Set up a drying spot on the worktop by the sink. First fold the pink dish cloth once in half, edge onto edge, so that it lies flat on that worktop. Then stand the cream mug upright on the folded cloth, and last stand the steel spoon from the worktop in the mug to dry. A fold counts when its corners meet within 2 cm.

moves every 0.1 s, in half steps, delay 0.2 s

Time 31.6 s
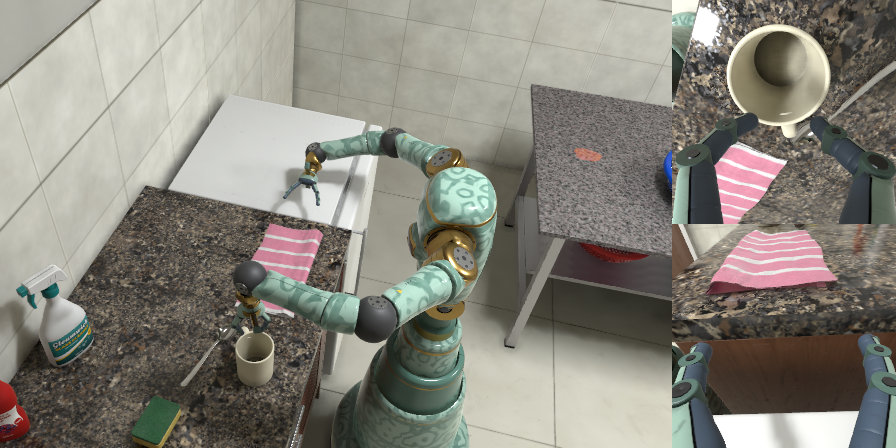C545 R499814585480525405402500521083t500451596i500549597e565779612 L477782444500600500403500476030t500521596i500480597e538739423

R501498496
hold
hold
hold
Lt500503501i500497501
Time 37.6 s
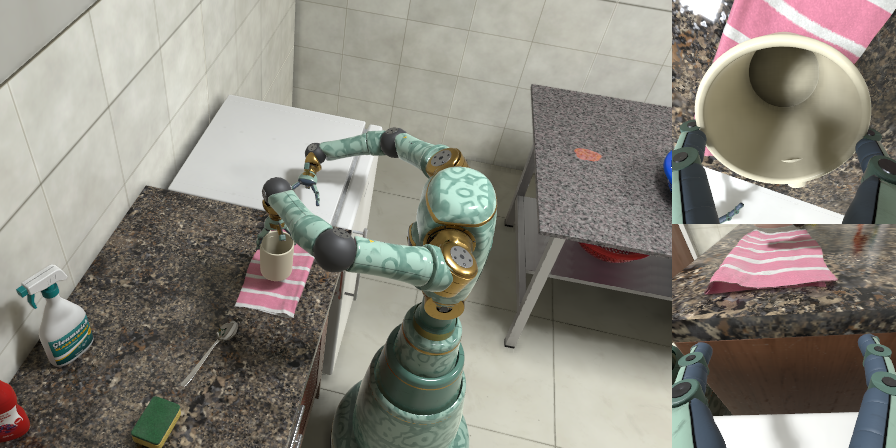C545 R498815585480525405402500521083t500451596i500549597e564779612 L486787516500600500403500476076t500543597i500456597e519733460

L504526519
L504530505
L503528499
L502516497
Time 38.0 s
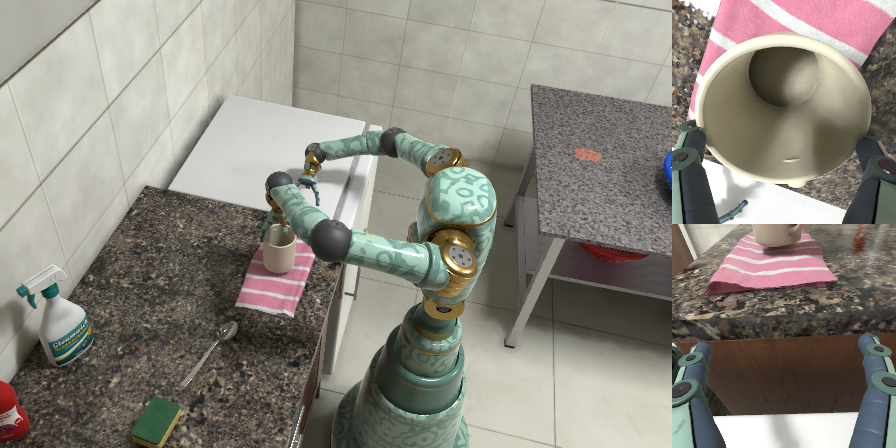C545 R498814585480525405402500521083t500451596i500549597e565779613 L486793524500600500403500476076t500543597i500456597e517736469

L502504497
hold
hold
hold
hold
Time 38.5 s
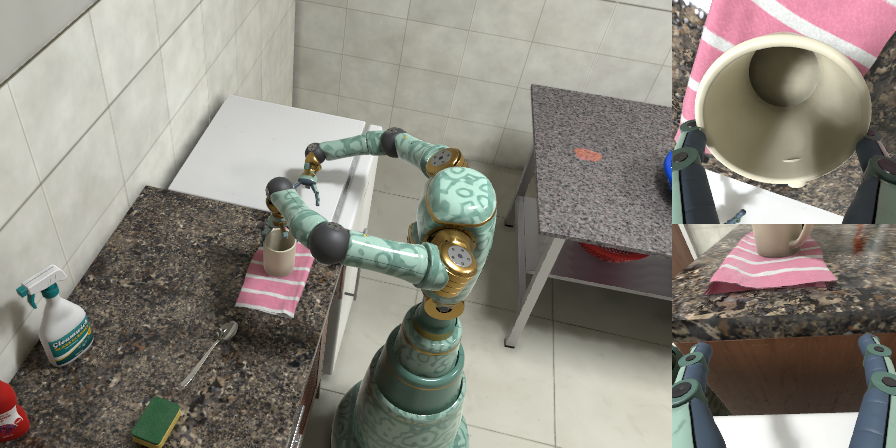C545 R498815585480525405402500521083t500451596i500549597e565779613 L486796524500600500403500476076t500543597i500456597e517738470

hold
L501496496
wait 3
L504500498t500482502i500531501
Lt500499500i500500501
L502498497t500502500i500498501
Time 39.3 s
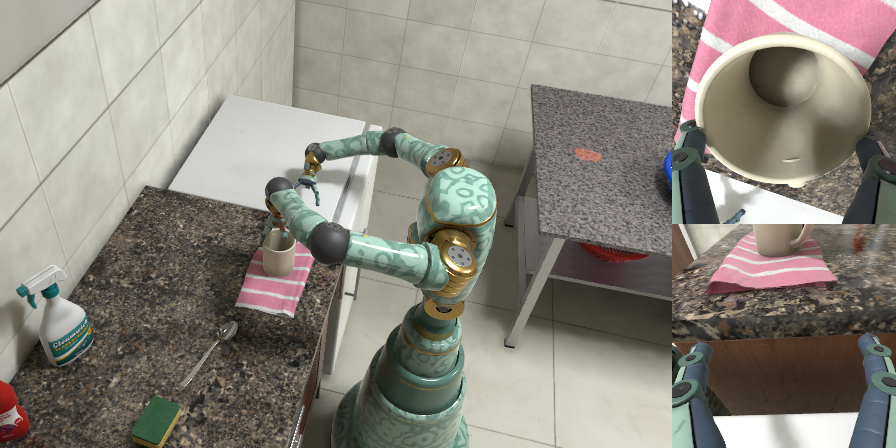C545 R498814585480525405402500521083t500451596i500549597e565779612 L486796524500600500403500476076t500543597i500456597e517738470

Lt500503501i500497500
Lt500507498i500495498
Lt500507497i500495497
Lt500506497i500495497
Lt500503499i500498499
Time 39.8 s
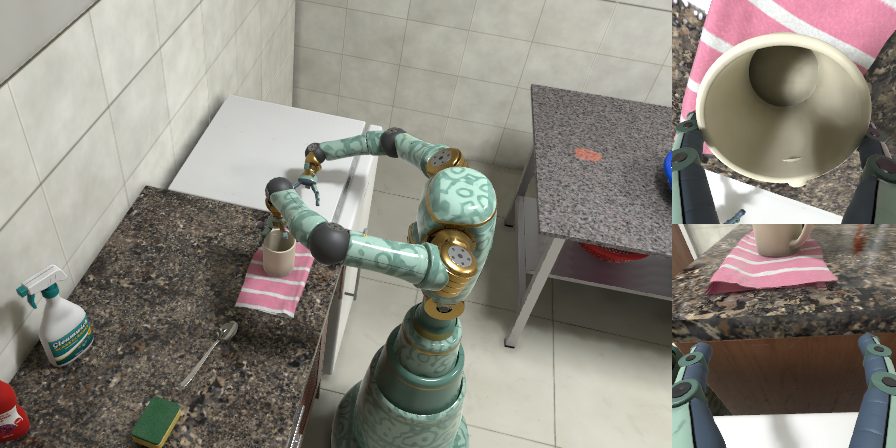C545 R498814585480525405402500521083t500451596i500549597e565779612 L486796524500600500403500476083t500550596i500450596e517738470

Lt500501500
Lt500499500
L504486498i500501500
L504466498t500499500i500501500
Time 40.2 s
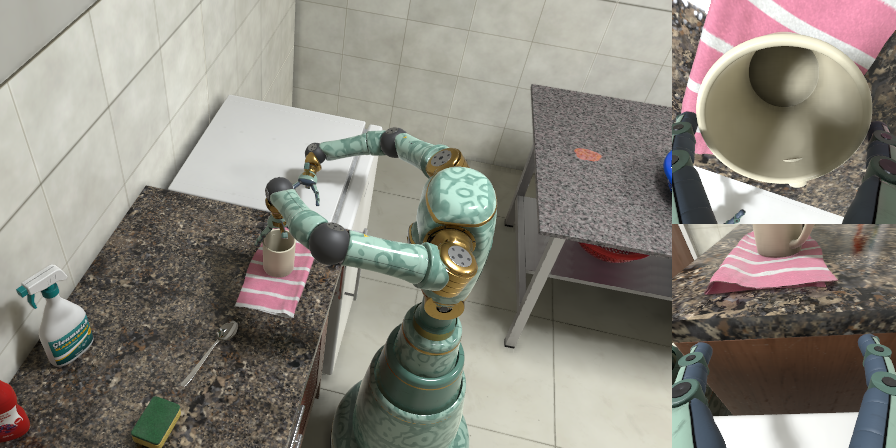C545 R498814585480525405402500521083t500451596i500549597e565779612 L486796524500600500403500476083t500555594i500446594e517739470

L502444497
L501428498499502502500
L496430483496506502500
L482446457493514503500
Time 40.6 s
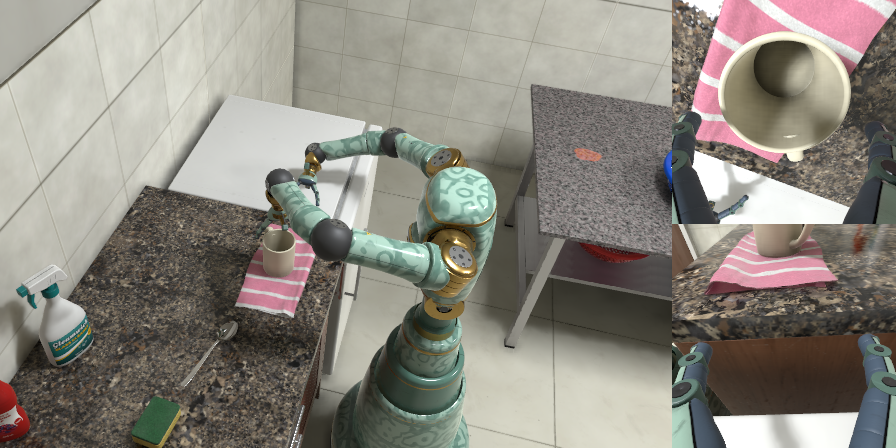C545 R498814585480525405402500521083t500451596i500549597e565779612 L486787524500600500403500476083t500554594i500447594e518735469

L469476430491522503500
L461506413487526506500
L458524406485526505500
L457528405486526503500
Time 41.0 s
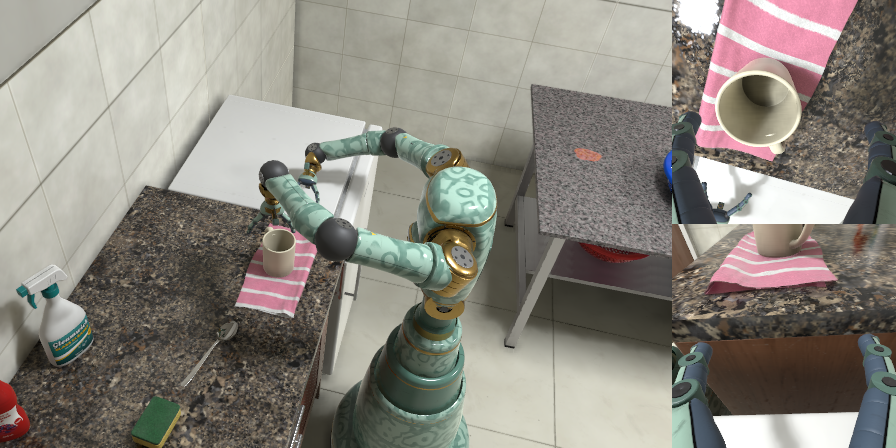C545 R498815585480525405402500521083t500451596i500549597e564779612 L481779513497600494401496489083t500554594i500447594e519731465

L455530404486526503500
L457530405486526503500e501516472
L457530405486524503500
L457528405486524503500
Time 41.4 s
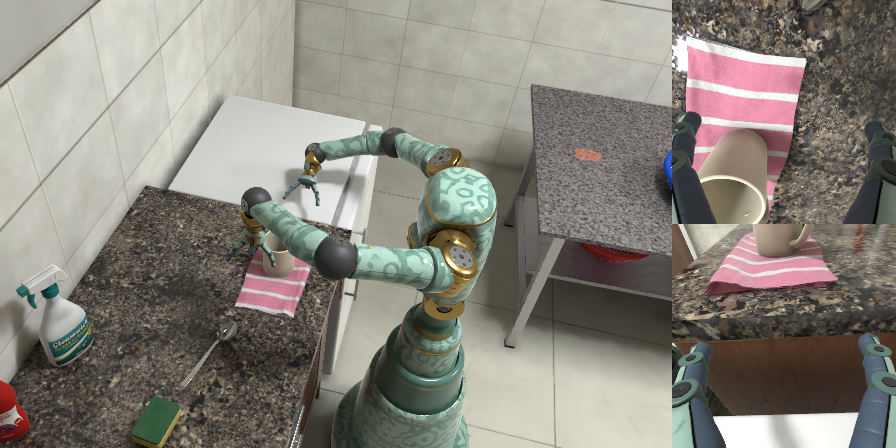C545 R498814585480525405402500521083t500451596i500549597e564779612 L471785493493599485401494509083t500554594i500447594e520735456

L457530405484526502500
L457528405483526501500
L457528405484524499500
L459526409486524500500
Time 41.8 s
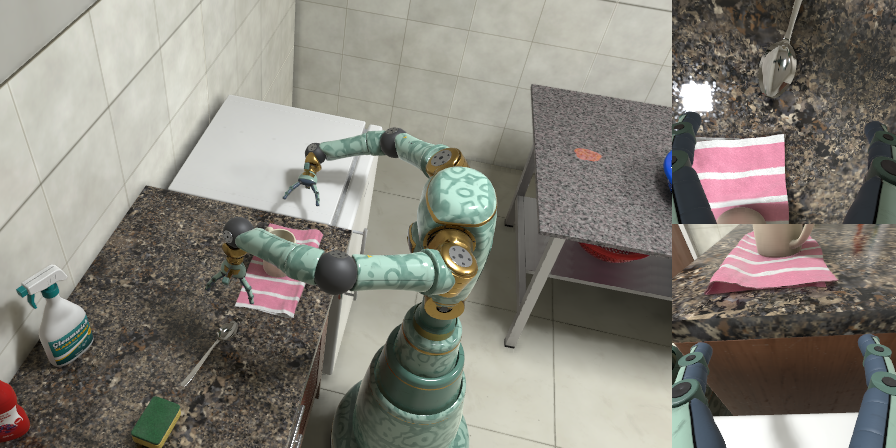C545 R498815585480525405402500521083t500451596i500549597e564779612 L460792473487596476404495528083t500554594i500447594e520739451

L466524423487522501500
L477518444488516500500
L487510465494508498500
hold
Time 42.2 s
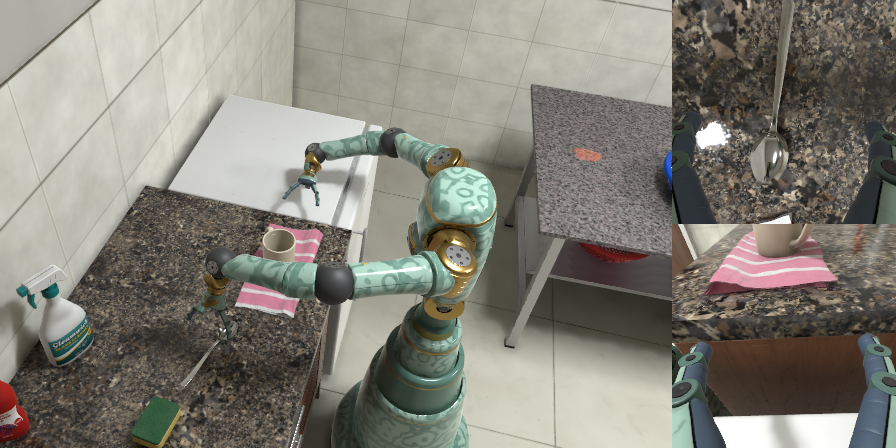C545 R498814584480525405402500521083t500451596i500549597e564779612 L452798454483593468410499544083t500554594i500447594e519745449

L502498497
L503498499499500502500
L504498501
hold
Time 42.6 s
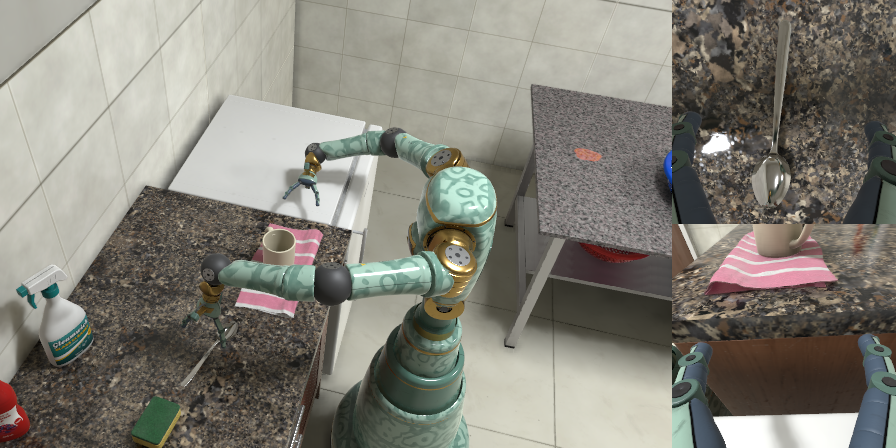C545 R498814585480525405402500521083t500451596i500549597e564779612 L450799452483593467411500546083t500554594i500447594e518747451

hold
L505516496t500490502i500510502
L506532494500502500500t500487502
L504540493t500489502i500511502
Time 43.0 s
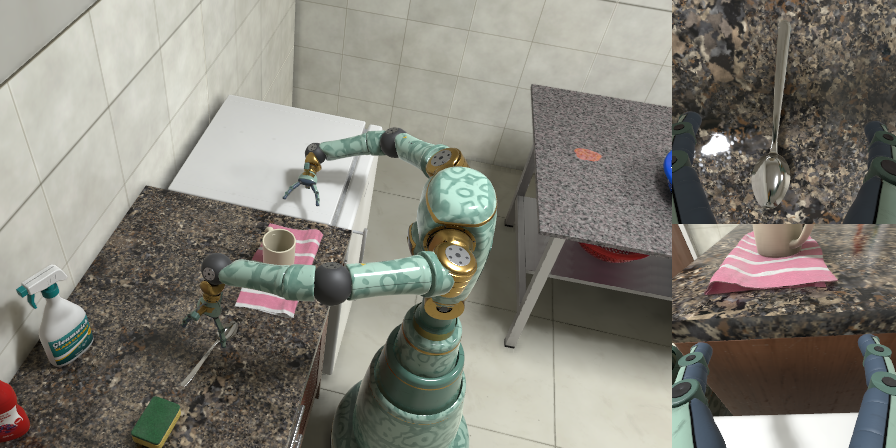C545 R498814585480525405402500521083t500451596i500549597e564779612 L450799452482593466411500546083t500553594i500447594e518747451

L506542494500502500500t500489501i500514501
L505538496t500491500i500513500
L505534496i500512500
L504528498t500495500i500512500
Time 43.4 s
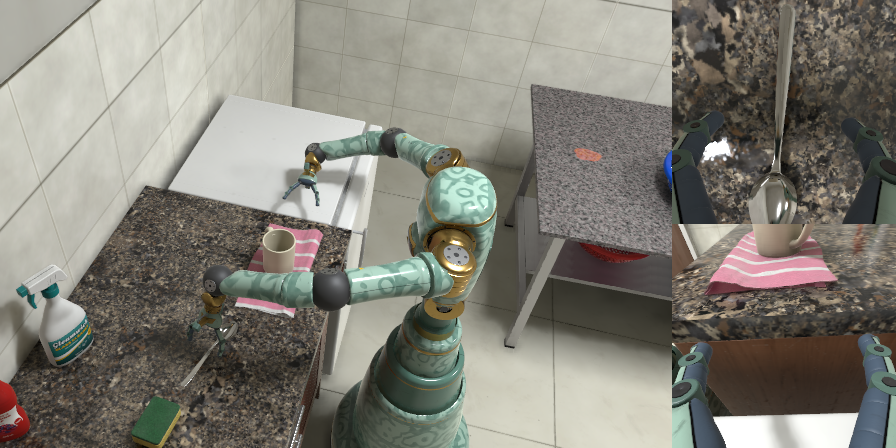C545 R498814585480525405402500521083t500451596i500549597e564779612 L450808451482593466412500547065t500538597i500462597e518751450

L504524498t500496500i500512500
L502522497t500495500i500512500
L502520497t500494500i500505500
L504512498t500492500i500505500
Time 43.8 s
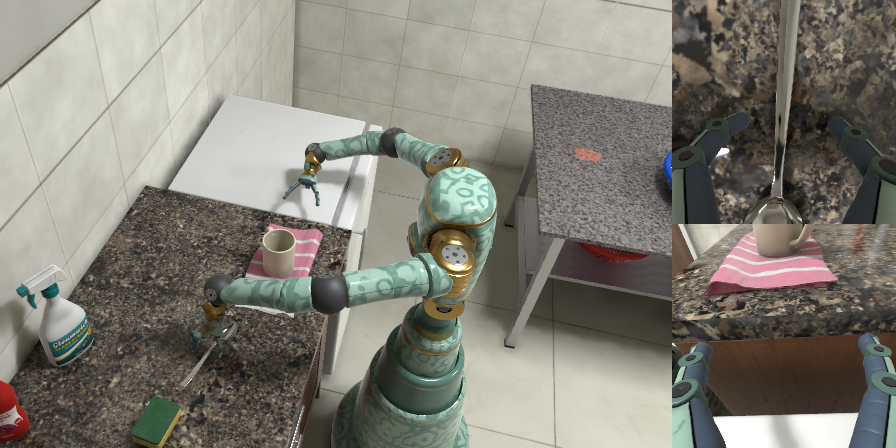C545 R498814585480525405402500521083t500451596i500549597e564779612 L450814450482593467412500547044t500531597i500476597e518755451

Lt500492500
Lt500494499i500509498
Lt500481493i500529486
Lt500470485i500540470
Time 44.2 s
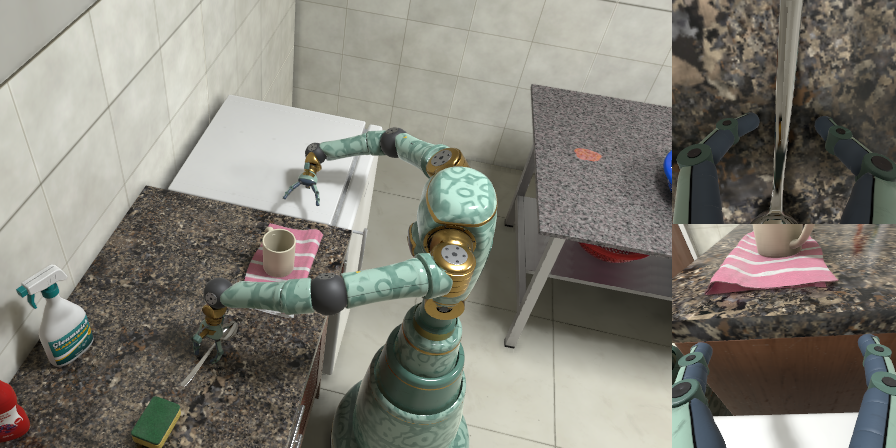C545 R499814585480525405402500521083t500451596i500549597e564779612 L450816450482593466412500547031t500523597i500481597e518757452

Lt500475488i500531478
Lt500488496i500514494
Lt500495499i500505501
Lt500503504i500492508
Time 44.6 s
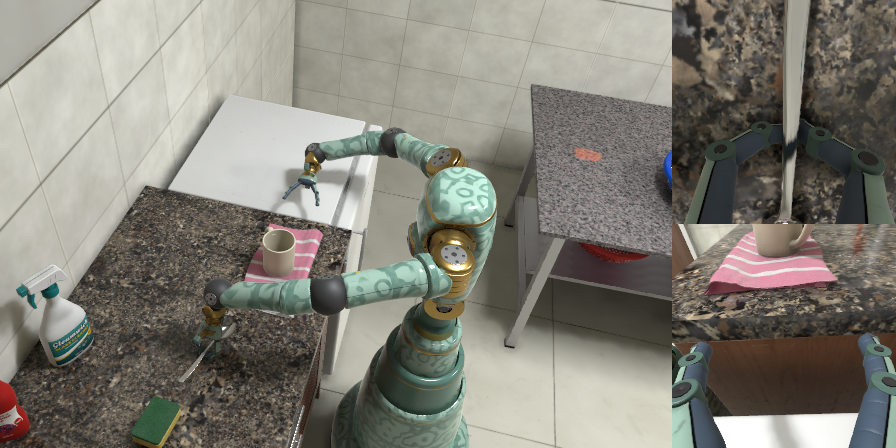C545 R498814585480525405402500521083t500451596i500549597e564779612 L450817450482593467412500547000t500509592i500502588e518758452

Lt500501503i500495506
Lt500498502
Lt500496501i500500502
Lt500496500
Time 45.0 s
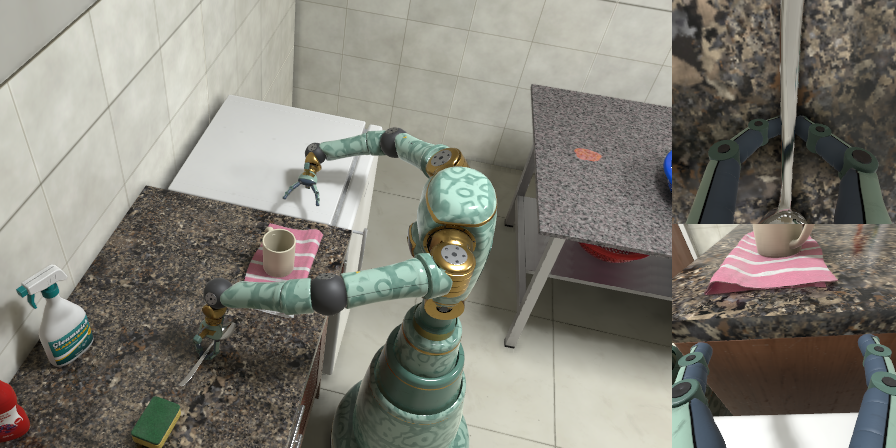C545 R498814585480525405402500521083t500451596i500549597e564779612 L450817450482593467412500547001t500509596i500497596e518758452

Lt500495500
Lt500495500
Lt500498499i500504498
Lt500493496i500512494
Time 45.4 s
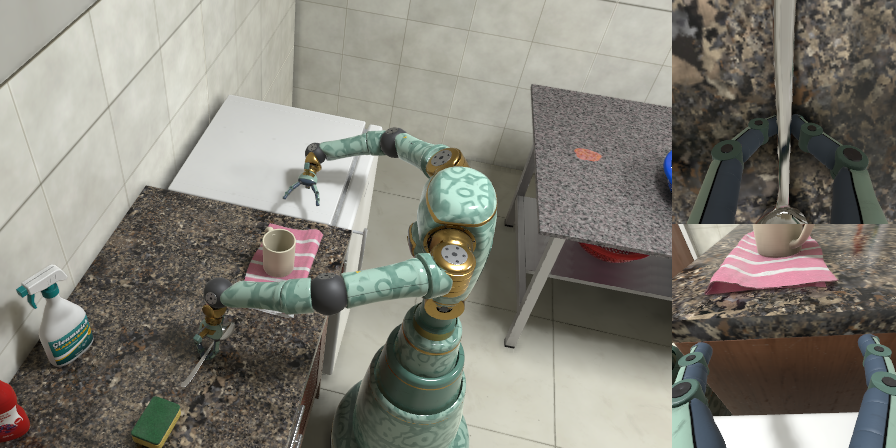C545 R498814585480525405402500521083t500451596i500549597e564779612 L450816450482593467412500547000t500506597i500497597e518757452

Lt500488493i500519488
L507500497501500498500t500487492i500520487
L509492497507494497500t500487493
L513484494511488498500
L519480493515482495500t500492496i500513492
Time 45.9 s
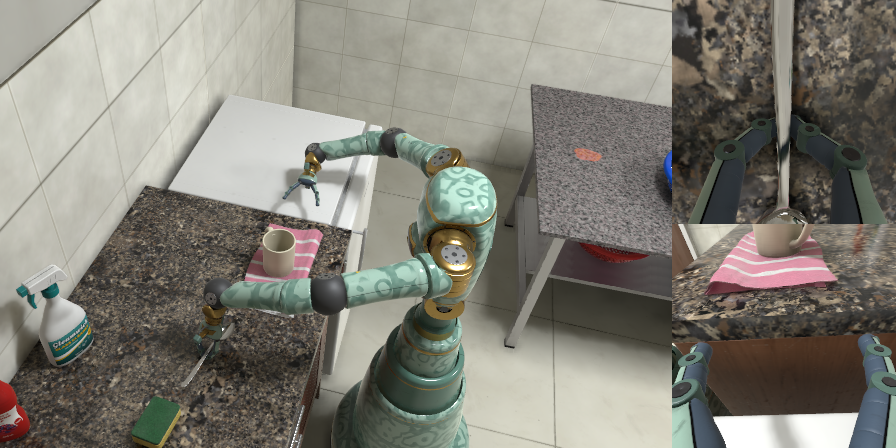C545 R498814585480525405402500521083t500451596i500549597e564779612 L450816450483593467412500547000t500505596i500500596e518757452

L522482495519480496500t500495498i500508496
L522484495524478496500
L522486495527478499500
L524486496528476497500i500509495
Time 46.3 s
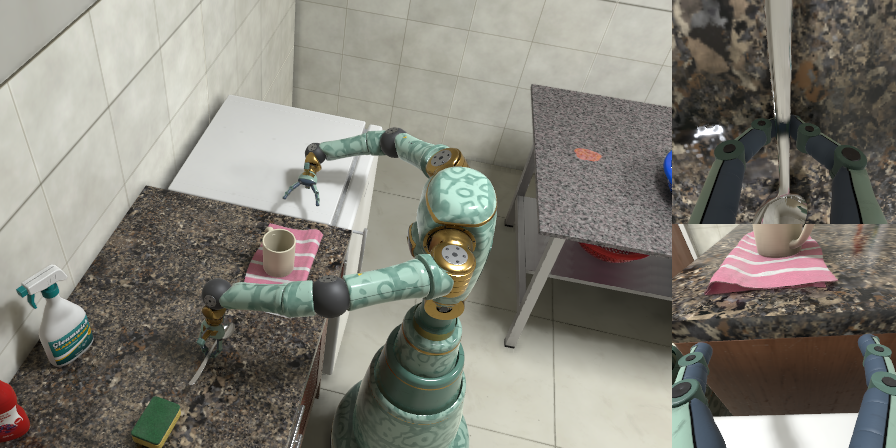C545 R498814585480525405402500521083t500451596i500549597e564779612 L453813449489596476407498536000t500505596i500499596e519755448

L524486496527476496500
L524488496525476495500
L525488497526476493500
L524488499526476493500
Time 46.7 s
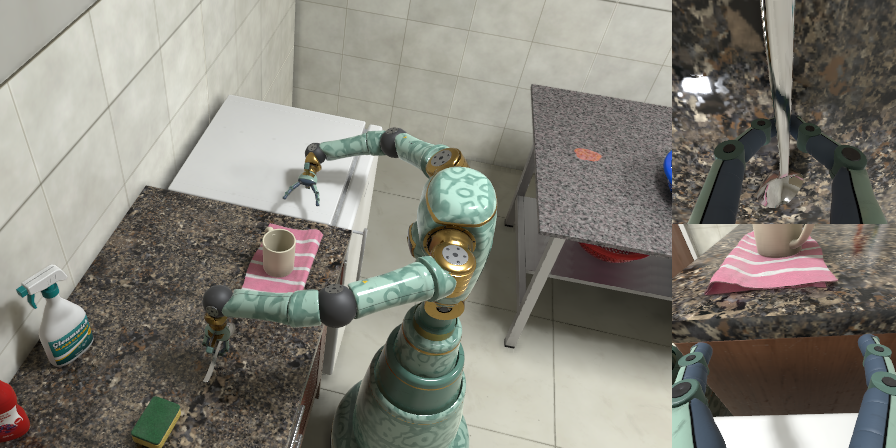C545 R498814584480525405402500521083t500451596i500549597e564779612 L457811449494600494402495518000t500505596i500499597e522754441

L522488503526476493500
L521488504528474501500
L523488505527474510500
L523486508526472515500e536490452
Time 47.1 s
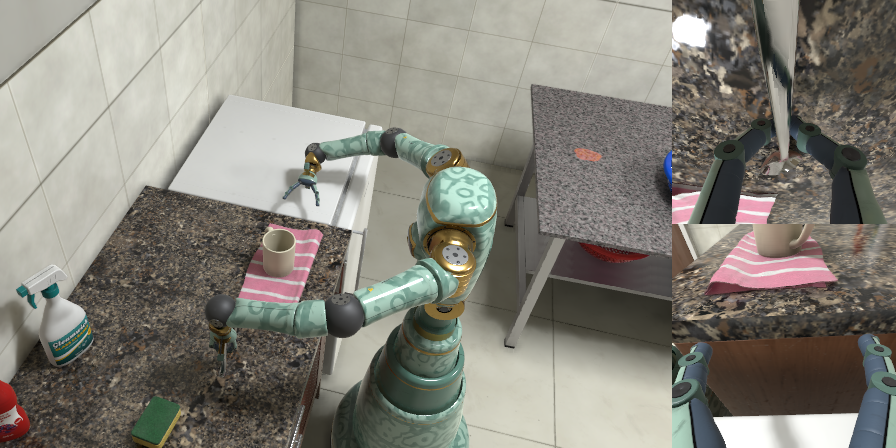C545 R498814584480525405402500521083t500451596i500549597e564779612 L462808449498599513400499499000t500505596i500499596e525754436

L522488510527472513500e540496457
L520488510530474512500e537504462
L520488510531474511500t500493497i500510495
L521488511532474509500t500494497i500509495
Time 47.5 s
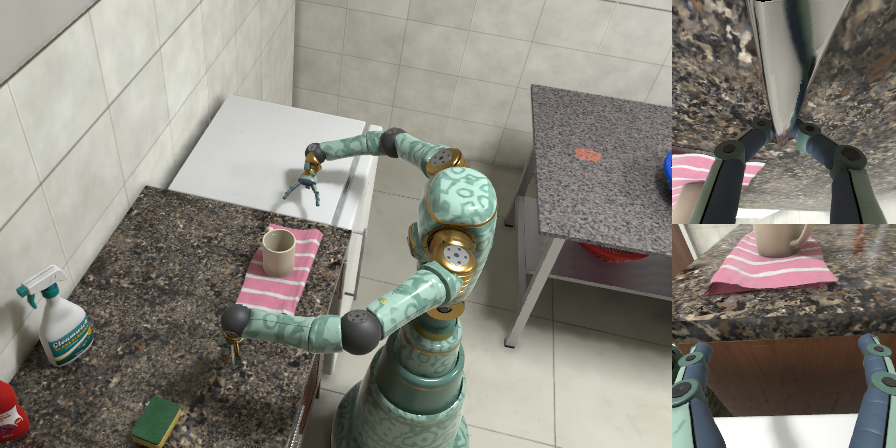C545 R499814584480525405402500521083t500451596i500549597e564779612 L466806451485594531403492478000t500505596i500499596e533753425

L521488511533476507500
L518488509533478507500
L516482508532478506500
L513460509522484503500
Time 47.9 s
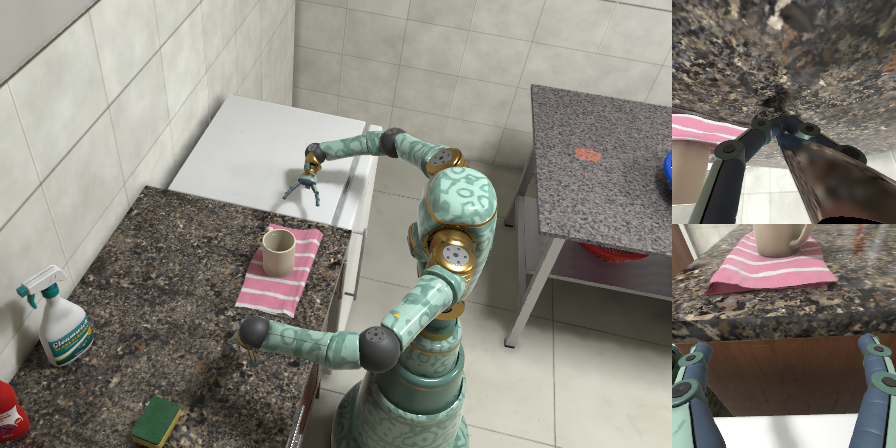C545 R498814584480525405402500521083t500451596i500549597e564779612 L470804454472582549410494458000t500505596i500499596e542755417

L512436508513492502500i500510495
L511414512
L515402521
L528412542t500492497i500511494
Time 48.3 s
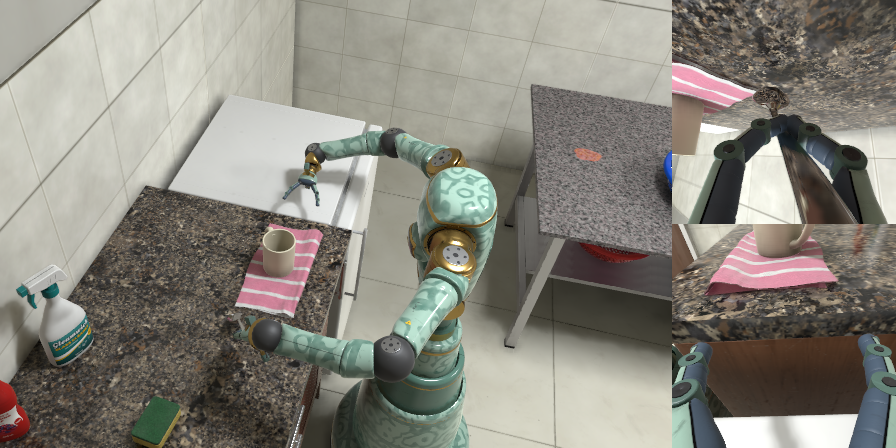C545 R498814584480525405402500521083t500451596i500549597e564779612 L472795456463572558415500447000t500506596i500499597e548755413

L540432564t500491495i500513492
L547446578t500490495i500515491
L550454585t500488494i500517489
L550458588t500488493i500519488
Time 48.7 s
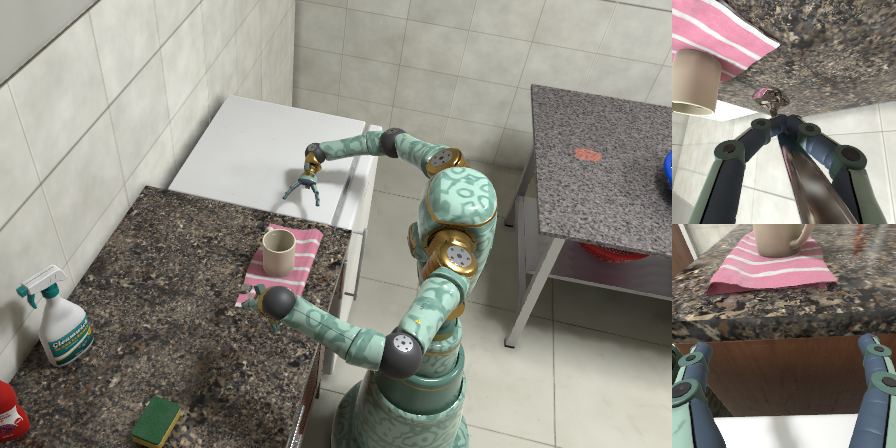C545 R498814584480525405402500521083t500451596i500549597e564779612 L477778465463572559415500447000t500505596i500499597e551750412

L550460585t500487493i500519487e480472516
L550460585e477462521
L550464585e471464526
L547486578
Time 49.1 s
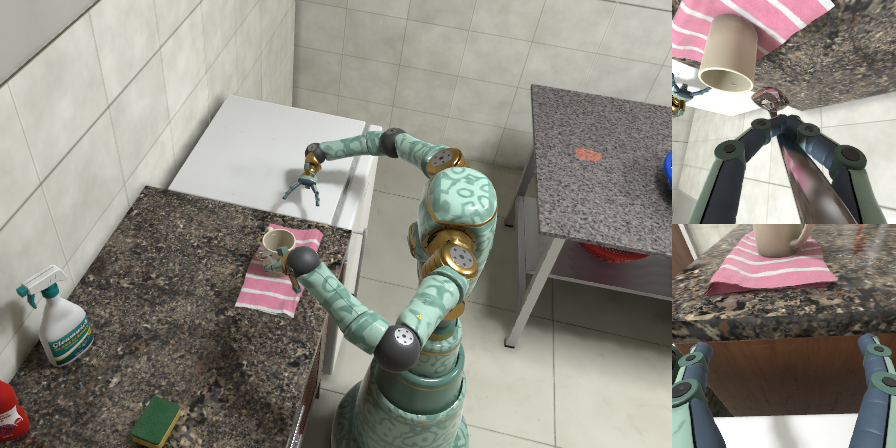C545 R498814584480525405402500521083t500451596i500549597e564779612 L488768483463572559415500447000t500505596i500499596e548746414

L540514567
L526532541
L513536513
L504522501
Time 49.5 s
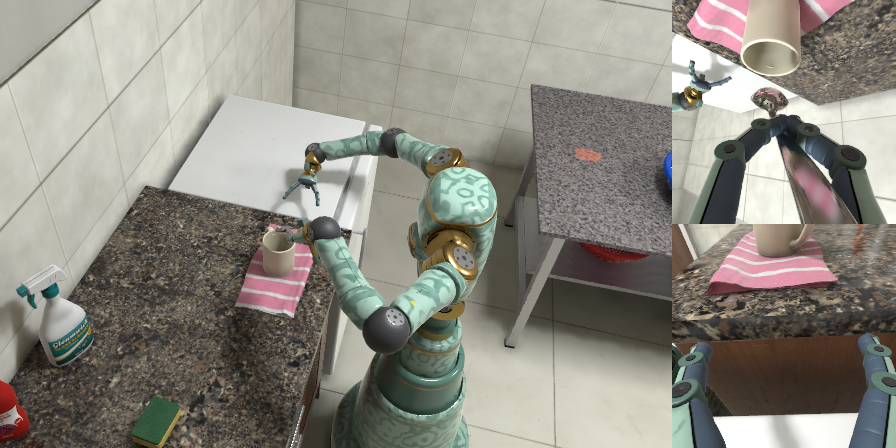C545 R498814585480525405402500521083t500451596i500549597e564779612 L498767501463572559415500447000t500505596i500499596e542740420

hold
hold
hold
hold
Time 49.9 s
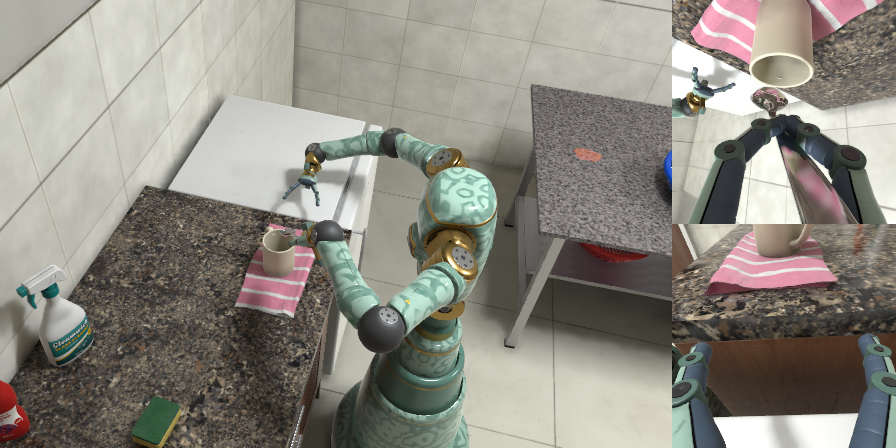C545 R498814584480525405402500521083t500451596i500549597e564779612 L499771502463572559415500447000t500505596i500499596e541741420

L490508493
L477518492
L476526504493500496500
L485532519487500491500
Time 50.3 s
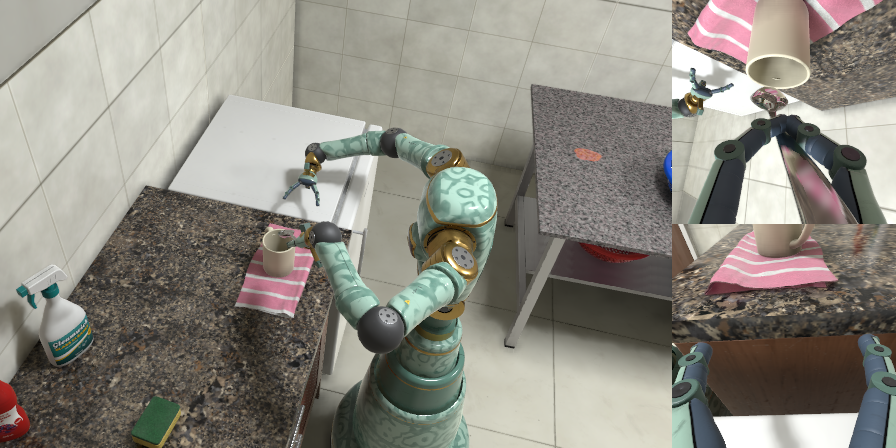C545 R499814584480525405402500521083t500451596i500549597e564779612 L497772502463572559415500447000t500505596i500499596e541742420

L491532525483500489500
L494530524483500489500
L494524520483500489500
L496520517482500491500
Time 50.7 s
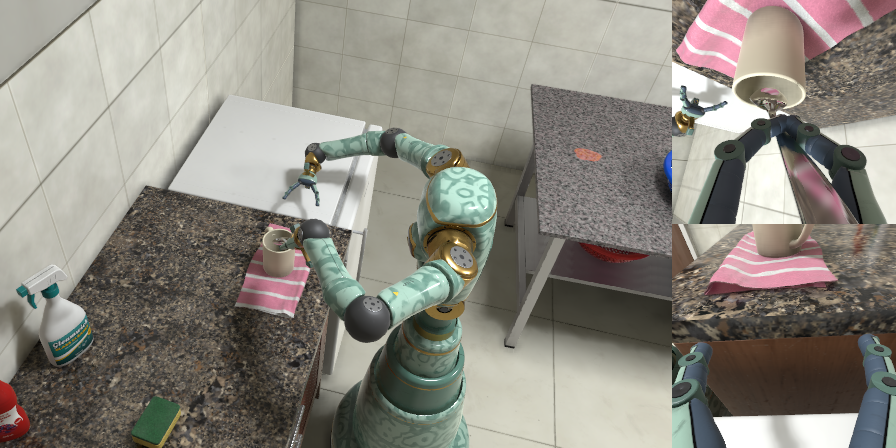C545 R498814584480525405402500521083t500451596i500549597e564779612 L493780506469581550415500447000t500505596i500499596e533741427

L497518515482500491500e473486542
L496516514483500489500e476486541
L497512512483500489500
L498512511483500489500
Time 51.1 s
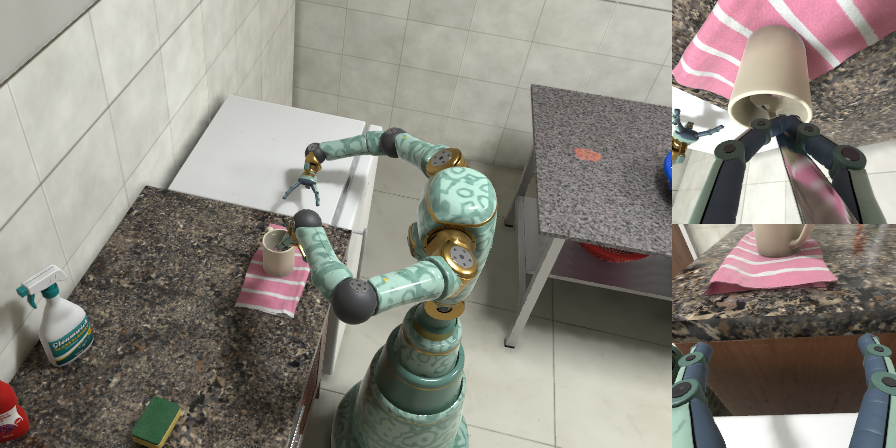C545 R498814585480525405402500521083t500451596i500549597e564779612 L492784509475588540415500447000t500505596i500499596e529739434

L497510508483500489500
L497510508483500489500
L497508508485500490500
L498506506488500492500
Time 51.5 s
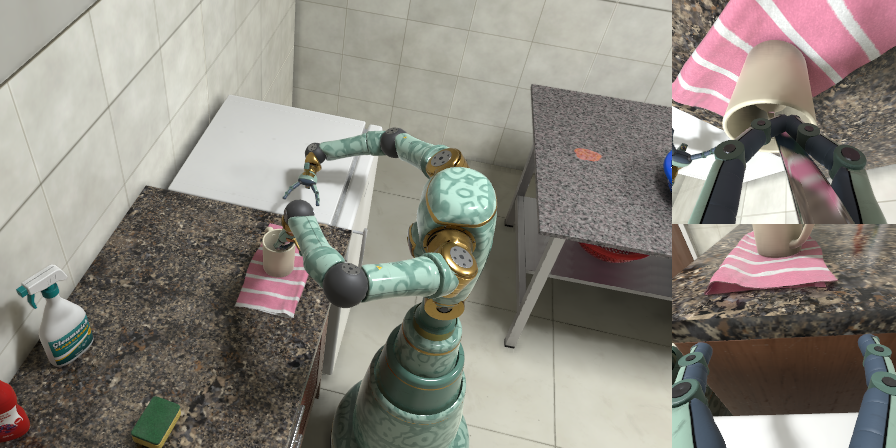C545 R498814585480525405402500521083t500451596i500549597e564779612 L491787512482594528415500447000t500505596i500499596e525737441

L501504503493500496500
hold
hold
hold
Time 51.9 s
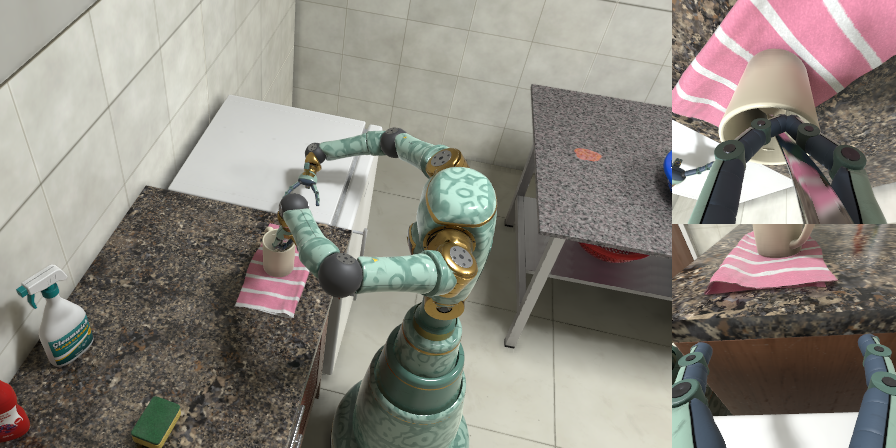C545 R498814585480525405402500521083t500451596i500549597e564779612 L490789513487597521415500447000t500505596i500499596e522737447

Lt500490494i500516489
Lt500502499i500501497
Lt500516501i500482501
Lt500520501i500476501
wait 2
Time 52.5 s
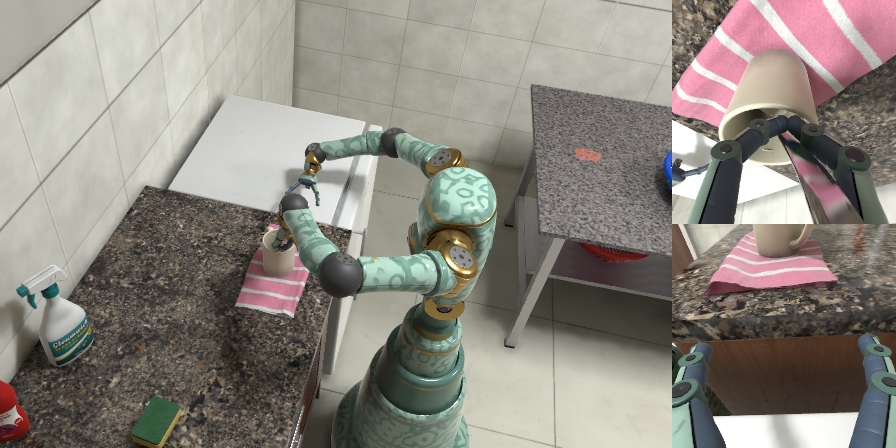C545 R498814585480525405402500521083t500451596i500549597e564779612 L490789513487597521415500447001t500509596i500497595e522737447

hold
hold
hold
hold
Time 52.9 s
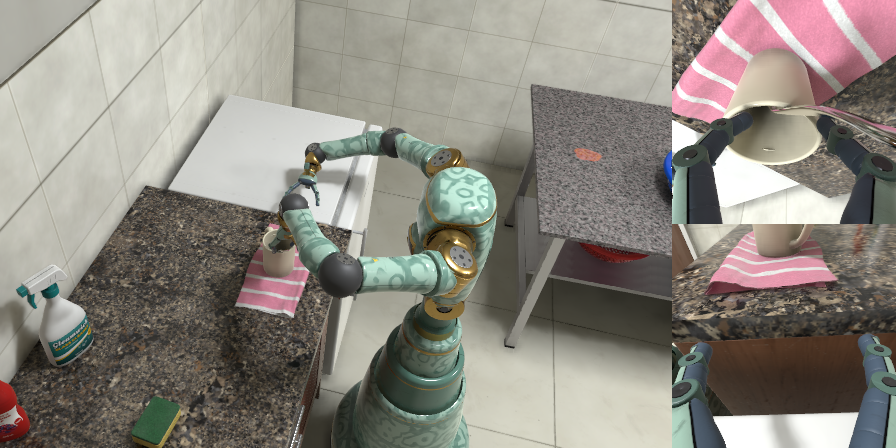C545 R498814585480525405402500521083t500451596i500549597e564779612 L490789513487597521415500447038t500525597i500476597e522737447

L501490498
L500476500
L499460502
L501446503
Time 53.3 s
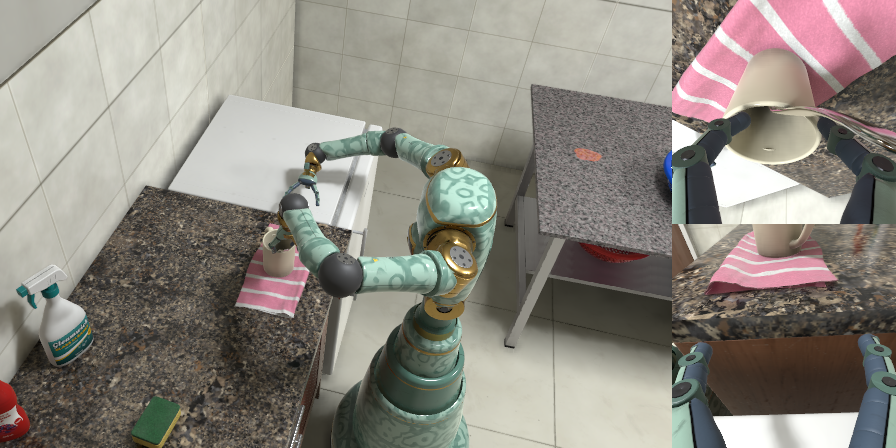C545 R498814585480525405402500521083t500451596i500549597e564779612 L490788513487597521415500447040t500526597i500475597e522736447

L506440494
L513438480
L523444465
L530452453
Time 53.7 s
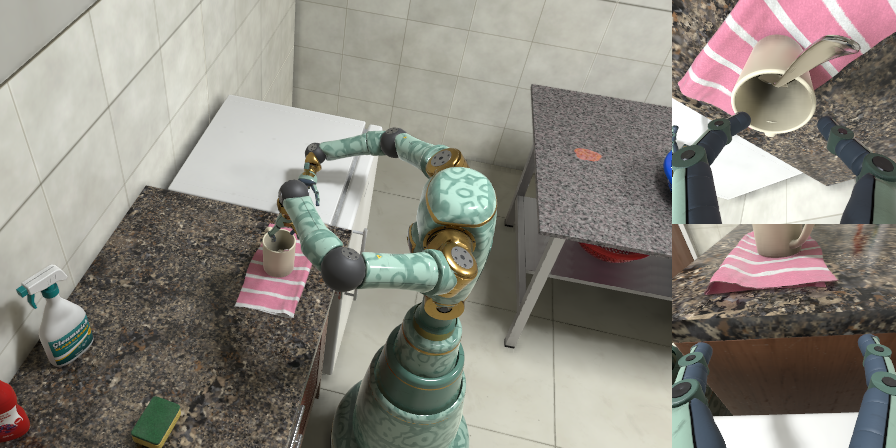C545 R498814585480525405402500521083t500451596i500549597e564779612 L490778513487597521415500447040t500526597i500475597e524732447

L530462453
L523472465
L514482478
hold
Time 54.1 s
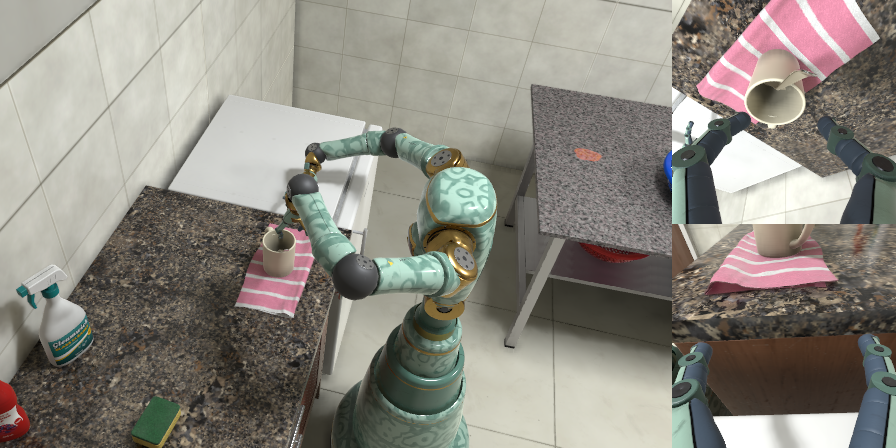C545 R499814584480525405402500521083t500451596i500549597e564779612 L496767504487597521415500447040t500526597i500475597e530729438

hold
hold
hold
L508486491t500505500i500494500
L513472480t500517500i500482500
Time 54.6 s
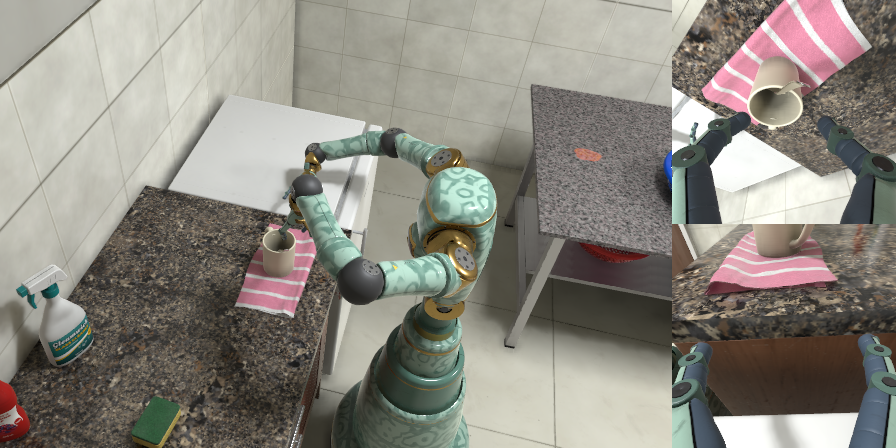C545 R498814585480525405402500521083t500451596i500549597e564779612 L497765502487597521415500447040t500526597i500475597e531728437

L521462464t500519500i500480500
L528458449e533492464
L533466438i500493499e540496457
L531476434
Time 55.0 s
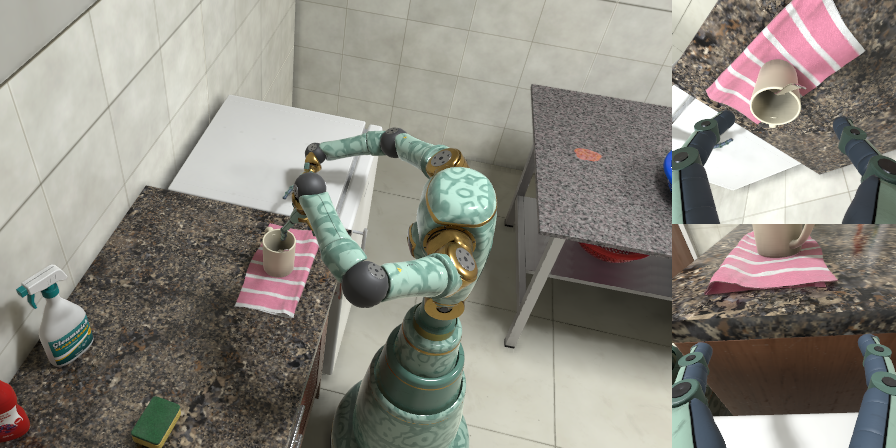C545 R498814585480525405402500521083t500451596i500549597e564779612 L499760498487597521415500447066t500539597i500462598e534728434

L525484447
L518488464
L509494482
hold
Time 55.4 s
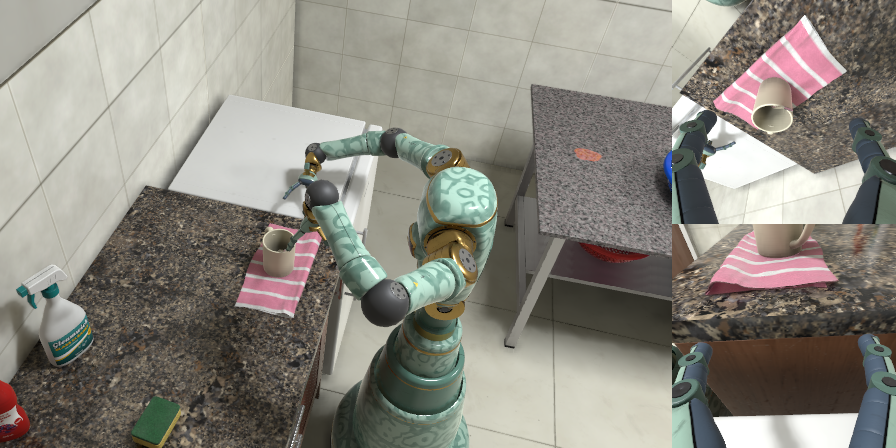C545 R499814584480525405402500521083t500451596i500549597e564779612 L505755486487597521415500447079t500545597i500455597e542728424

L503498499
hold
hold
hold
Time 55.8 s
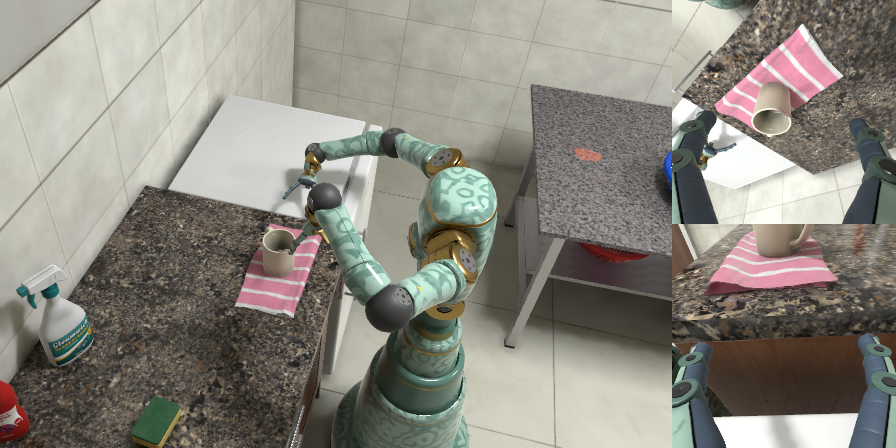C545 R498814584480525405402500521083t500451596i500549597e564779612 L506754484487597521415500447080t500545597i500455597e544729423

hold
hold
hold
hold
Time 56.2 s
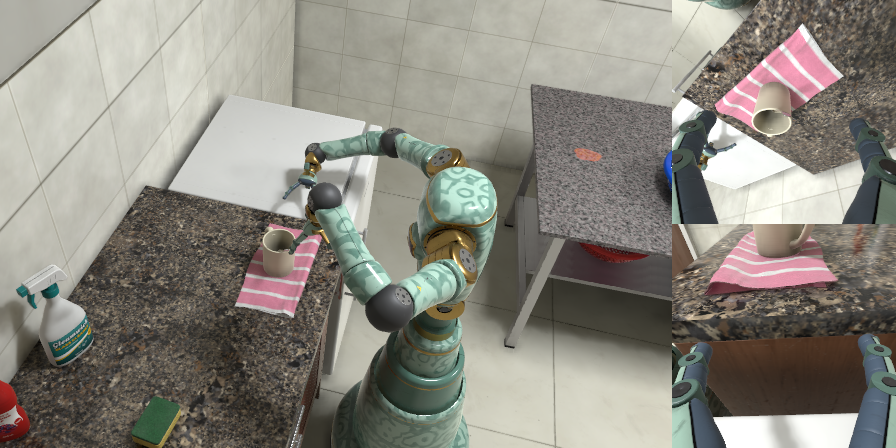C545 R498814584480525405402500521083t500451596i500549597e564779612 L506754484487597521415500447080t500545597i500455597e544729423

hold
hold
hold
hold
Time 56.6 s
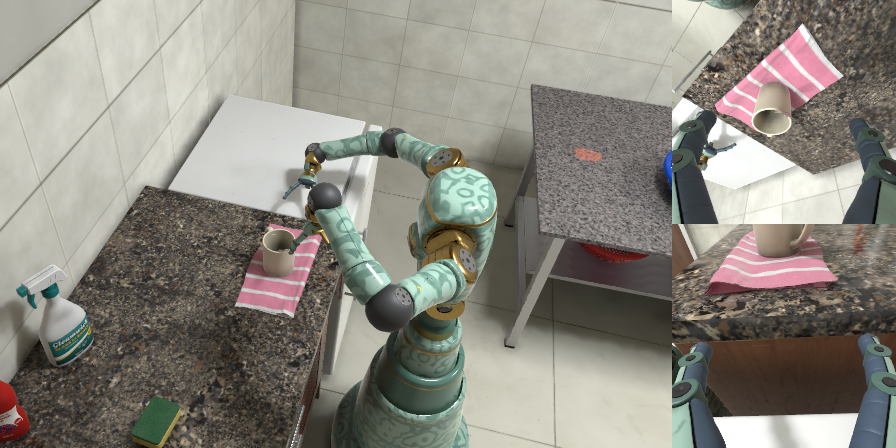C545 R498814584480525405402500521083t500451596i500549597e564779612 L506754484487597521415500447080t500545597i500455597e544729423

done
